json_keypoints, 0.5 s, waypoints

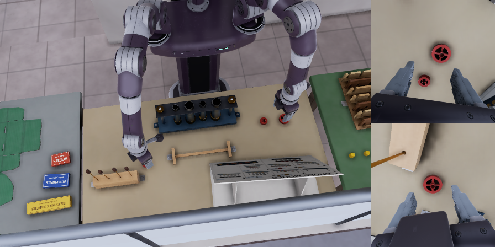R 506 -296 863, -1 1 -100, -86 -50 1, 69. L 379 292 872, -1 -1 -100, 96 28 -1, 69. Base. Camera 951 -106 2162, -40 0 -91, 11 99 -5
{"right": {"points": [507.8, -296.6, 983.0, 544.4, -273.6, 862.6, 468.0, -318.3, 863.4]}, "left": {"points": [380.1, 293.4, 992.3, 421.8, 304.8, 871.8, 336.2, 279.8, 872.8]}, "base": [0.0, 0.0, 0.000]}

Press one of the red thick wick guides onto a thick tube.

{"right": {"points": [507.3, -296.2, 979.3, 544.5, -274.0, 858.9, 468.1, -318.6, 859.6]}, "left": {"points": [384.7, 316.9, 979.0, 427.0, 329.5, 858.8, 341.5, 304.3, 859.1]}}
